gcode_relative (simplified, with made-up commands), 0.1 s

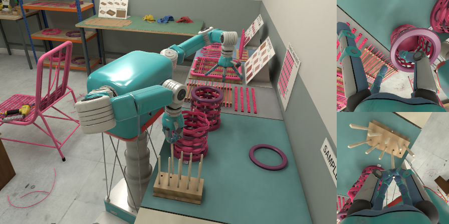R 335 -220 248, 0 1 -100, -100 10 0, 1, tips 0 -5 122, 7 0 123, 0 10 123, -7 0 123. L 352 348 282, 1 -1 -100, 28 -96 1, 39, tips 0 26 123, 95 0 110, 0 -26 123, -95 0 109. Base. Camera 679 -919 880, -39 74 -54, 88 47 2

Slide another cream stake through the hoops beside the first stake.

T1 G91 G1 X-2.7 Y7.2 Z20.6 A0.0 B0.0 C0.0 S0.0
T1 M100 (thumb) 0.0 -1.0 0.0
T2 G91 G1 X0.0 Y0.0 Z0.0 A0.0 B0.0 C0.0 S39.7
